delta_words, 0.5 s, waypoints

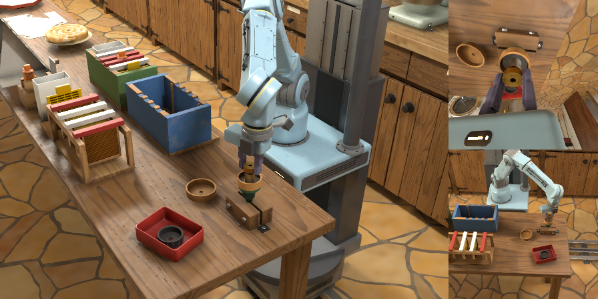R 74 691 1013, 0 100 0, 79 0 -61, 31. Base. Camera 1657, 0 53 85, 100 0 0

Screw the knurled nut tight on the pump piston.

R left 16 down 2 near 5 cw 65 close 30 B500500500
